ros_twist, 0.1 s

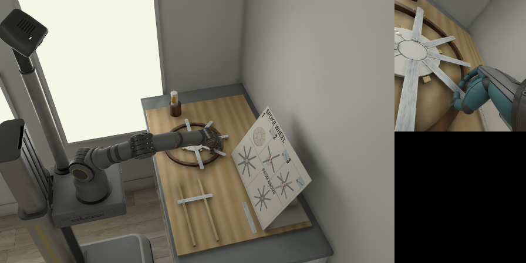R 614 124 26, 0 0 -100, 70 71 0, 6, tips 15 25 91, 15 50 92, 5 37 53. Base. Camera 262 -1071 1330, 16 71 -69, 97 -23 -2

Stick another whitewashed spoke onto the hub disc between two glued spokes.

twist: {linear: {x: -0.005, y: 0.008, z: -0.011}, angular: {x: 0.00, y: 0.00, z: 0.00}}
gripper: {position: 0.000}
thumb: {thumb_x: 0.000, thumb_y: 0.000, thumb_z: 0.000}
index: {index_x: 0.000, index_y: 0.000, index_z: 0.000}
middle: {middle_x: 0.000, middle_y: 0.000, middle_z: 0.000}
cmd_vel: {linear: {x: 0.000, y: 0.000}, angular: {z: 0.00}}
